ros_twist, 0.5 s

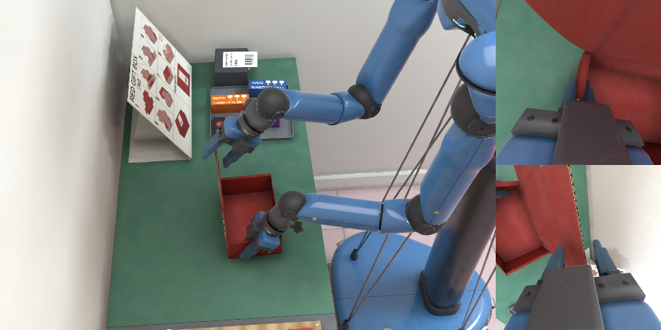R 603 -4 263, 64 4 -77, 77 5 64, 56. L 544 132 26, 55 3 -83, 6 -100 0, 13. Base. Camera 549 1071 1529, -1 -64 -77, -100 5 -3

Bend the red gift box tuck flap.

right_twist: {linear: {x: 0.001, y: 0.001, z: -0.006}, angular: {x: 0.00, y: 0.00, z: 0.00}}
right_gripper: {position: 0.056}
left_twist: {linear: {x: 0.000, y: 0.000, z: 0.000}, angular: {x: 0.00, y: 0.00, z: 0.00}}
left_gripper: {position: 0.000}
cmd_vel: {linear: {x: 0.000, y: 0.000}, angular: {z: 0.000}}
